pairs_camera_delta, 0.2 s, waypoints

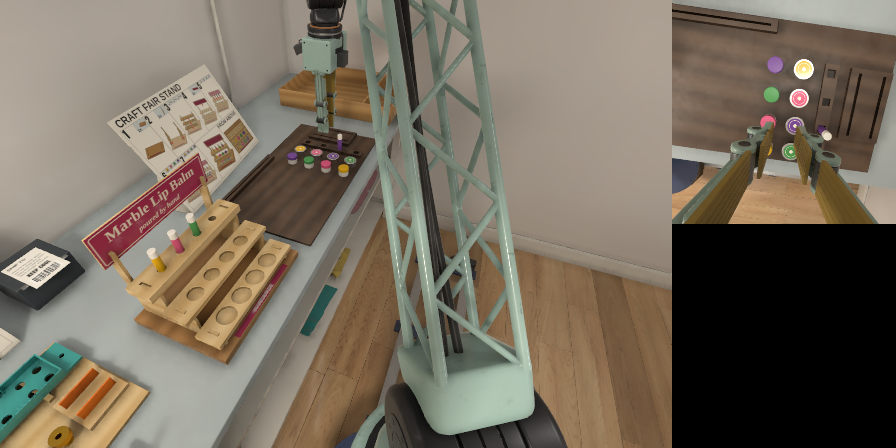R -30 -315 1018, -1 73 68, 38 -63 68, 33. Base. Head -38 44. Camera 1443, 0 -72 -70

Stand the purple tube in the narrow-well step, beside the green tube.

position x=+26 y=-18 z=+46 rotation rx=+1.2 ry=+0.2 rz=-0.2 | base forward=+0 left=+0 turn_left=+0.0
